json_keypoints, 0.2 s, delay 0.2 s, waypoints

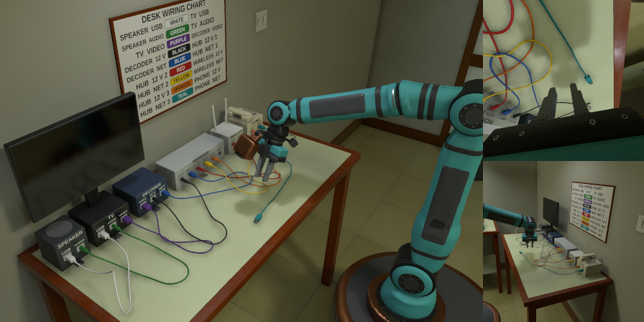R 549 -240 101, 32 23 -92, -59 81 -1, 27. Base. Camera 723 928 915, -8 -84 -54, -100 9 0
{"arm": {"points": [510.4, -267.4, 210.9, 562.7, -259.2, 100.7, 535.2, -221.4, 100.4]}, "base": [0.0, 0.0, 0.000]}

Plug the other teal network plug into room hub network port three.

{"arm": {"points": [542.9, -185.1, 195.4, 586.4, -162.4, 83.4, 547.8, -136.0, 83.5]}, "base": [-0.2, 0.1, 0.001]}
